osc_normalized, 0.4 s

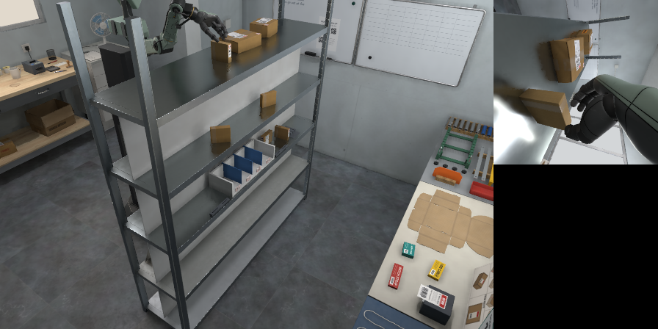R -17 -746 886, 1 -76 -65, 100 0 1, 43, tips 19 25 149, 31 87 150, 8 87 150, -13 50 72. Base. Camera -1543 -1898 1440, 68 44 -58, 54 -84 1

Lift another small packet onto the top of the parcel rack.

[0.000, 0.000, 0.065, 0.000, 0.000, 0.000, 0.20, 0.000, 0.000, 0.000, 0.000, 0.000, 0.000, 0.000, 0.000, 0.000, 0.000, -0.006, 0.026, 0.000, 0.000, 0.000]
